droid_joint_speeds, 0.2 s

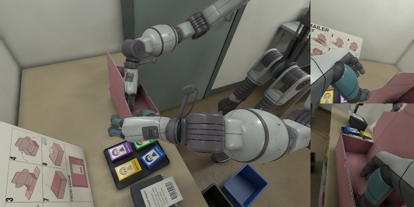R joints 53 14 -38 66 57 -65 -40, 794 -11 823, 0 0 -100, 46 89 1, 57, tips 20 19 153, 30 96 155, 6 96 154. L joints 43 25 -8 82 62 -58 28, 849 230 1028, 15 -79 -60, -99 -16 -3, 48, tips 21 -24 153, 30 -92 154, 6 -93 154. Torso joints 551. Base. Camera 892 565 1474, -24 -62 -75, -96 28 7

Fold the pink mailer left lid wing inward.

[0.00, 0.00, 0.00, 0.02, -0.01, 0.00, 0.01, 0.54, 0.000, 0.000, 0.000, 0.000, 0.000, 0.000, 0.000, 0.000, 0.000, 0.43, -0.16, -0.09, -0.67, 0.07, 0.10, -0.30, 0.58, 0.000, 0.000, 0.000, 0.000, -0.005, 0.000, 0.000, 0.000, 0.000, 0.000, 0.000, 0.000, 0.00]
